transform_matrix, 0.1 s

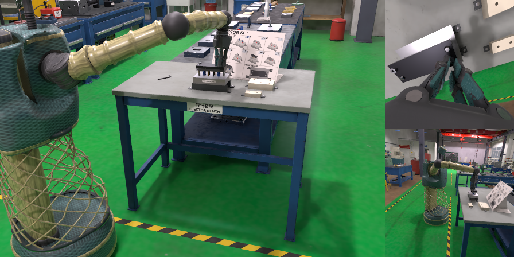R 857 -417 157, -7 2 -100, -18 -98 0, 11. Base. Camera -621 -1765 706, 62 66 -42, 72 -69 -3
matrix: 0.981 -0.181 -0.065 0.857 -0.180 -0.984 0.015 -0.417 -0.067 -0.003 -0.998 0.157; gripper: 0.011
base: 0.000 0.000 0.000

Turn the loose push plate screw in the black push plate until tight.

matrix: 0.981 -0.181 -0.066 0.858 -0.180 -0.984 0.016 -0.417 -0.068 -0.004 -0.998 0.156; gripper: 0.026
